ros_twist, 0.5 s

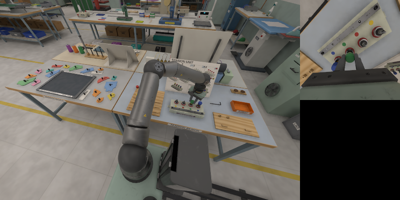R -250 -517 93, 0 0 -100, 84 -54 0, 27. Base. Camera -48 76 735, 16 -62 -77, -97 -25 0

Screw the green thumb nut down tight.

twist: {linear: {x: 0.001, y: 0.001, z: 0.001}, angular: {x: 0.00, y: 0.00, z: 0.72}}
gripper: {position: 0.042}
cmd_vel: {linear: {x: 0.000, y: 0.000}, angular: {z: 0.000}}
